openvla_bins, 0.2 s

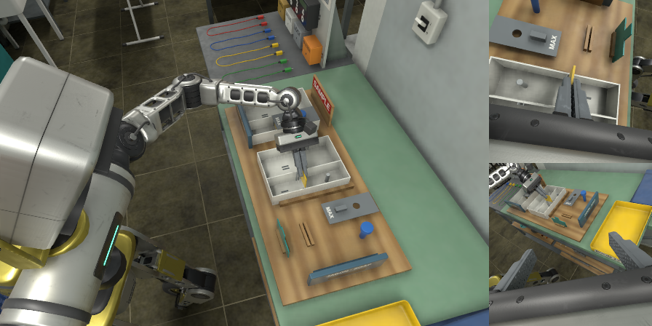R -29 319 440, 49 -29 82, 81 50 -31, 110. L 165 24 918, 22 95 24, -97 24 -8, 2. Base. Camera 1677, -7 -58 -81

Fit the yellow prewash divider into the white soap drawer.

128 128 128 128 128 128 255 129 134 136 128 128 128 0 128 128 128
